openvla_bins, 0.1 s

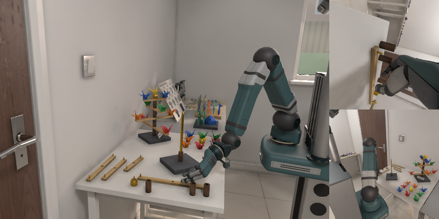R 77 258 957, -85 46 27, -18 23 -96, 15, tips 15 25 124, 15 68 125, 7 43 74. Base. Camera 506, 3 -97 -23

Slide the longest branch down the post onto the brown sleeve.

124 129 129 128 128 128 41 128 128 128 128 128 128 128 128 128 128 128 128
